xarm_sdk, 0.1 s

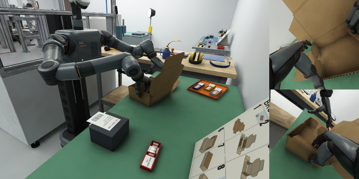R 606 -96 883, 3 9 -100, 24 97 9, 44, tips 17 17 124, 26 77 125, 6 78 125, -15 77 121. L 609 123 907, -2 0 -100, -100 0 2, 96, tips 17 37 107, 32 -130 106, 6 -131 108, -20 -130 104. Base. Camera 910 -783 1275, -42 79 -44, 88 48 3
right.set_servo_cartesian([606.0, -96.0, 882.5, 174.8, 0.4, 166.2])
right.set_gripper_position(391)
right.move_thumb(16.8, 16.6, 123.5)
right.move_index(26.3, 76.8, 124.8)
right.move_middle(5.6, 77.9, 124.5)
right.move_ring(-15.3, 77.3, 120.9)
left.set_servo_cartesian([608.8, 123.4, 907.2, 178.8, 0.1, -90.1])
left.set_gripper_position(850)
left.move_thumb(17.2, 36.8, 106.6)
left.move_index(31.8, -129.8, 106.5)
left.move_middle(5.6, -130.8, 107.6)
left.move_ring(-20.5, -130.3, 103.7)
base.move(0.0, 0.0, 0.0)

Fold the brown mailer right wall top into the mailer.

right.set_servo_cartesian([606.2, -96.9, 880.3, 175.0, 0.2, 166.3])
right.set_gripper_position(389)
right.move_thumb(17.2, 17.3, 123.7)
right.move_index(26.3, 77.8, 124.8)
right.move_middle(5.6, 76.9, 124.8)
right.move_ring(-15.0, 76.6, 120.9)
left.set_servo_cartesian([609.4, 123.9, 905.3, 178.9, 0.1, -90.0])
left.move_thumb(17.3, 37.0, 106.3)
left.move_index(32.2, -129.9, 106.3)
left.move_middle(5.6, -131.0, 107.5)
left.move_ring(-21.0, -130.3, 103.6)
